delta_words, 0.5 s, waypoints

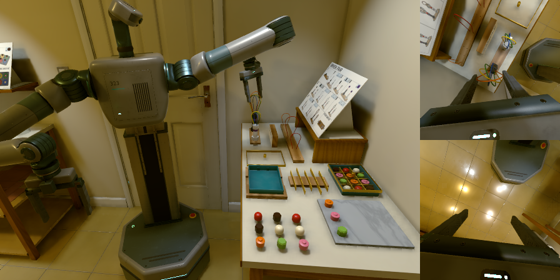R -516 557 602, 0 100 0, 98 0 18, 128. L 237 416 1339, 16 99 -6, -87 11 -48, 73. Base. Camera 635, -3 45 89, 100 6 0

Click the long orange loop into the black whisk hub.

R tipaway 0 L down 5 near 1 close 10 B500500500
